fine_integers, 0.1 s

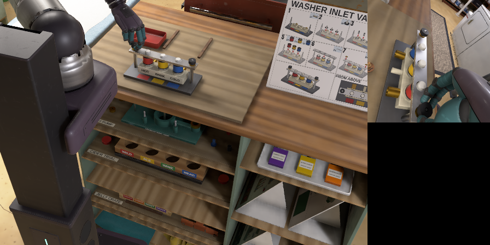R 505 7 1004, 0 -1 -100, -46 -89 1, 17, tips 15 30 124, 23 62 125, 6 61 125, -10 43 56, -22 42 51. Base. Camera -692 -507 1856, 70 20 -68, 29 -96 3
50547,724,100412,30464,-7419,52,1668,1513,2978,12405,2329,6154,12503,607,6138,12483,-1004,4331,5584,-2168,4157,5106,0,0,0

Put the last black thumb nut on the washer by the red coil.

50466,734,100356,28601,-12997,78,168,1616,4469,11908,2229,5454,12303,603,5552,12196,-1029,4273,5601,-2124,4148,5130,13,4,-1
